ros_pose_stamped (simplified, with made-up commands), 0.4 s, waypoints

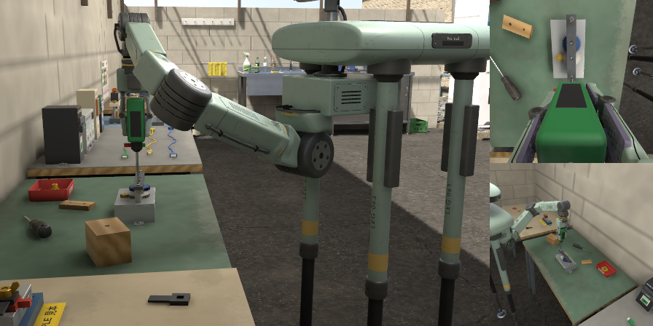R 545 -267 242, 1 0 -100, -94 34 -1, 41. Base. Camera 940 1078 444, -45 -87 -21, -89 46 0
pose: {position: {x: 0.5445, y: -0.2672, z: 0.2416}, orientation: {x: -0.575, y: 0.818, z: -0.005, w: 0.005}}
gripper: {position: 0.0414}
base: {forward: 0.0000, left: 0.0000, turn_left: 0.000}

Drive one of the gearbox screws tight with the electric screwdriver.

pose: {position: {x: 0.5445, y: -0.2672, z: 0.2343}, orientation: {x: -0.574, y: 0.819, z: -0.001, w: 0.002}}
gripper: {position: 0.0318}
base: {forward: -0.0001, left: 0.0001, turn_left: 0.000}
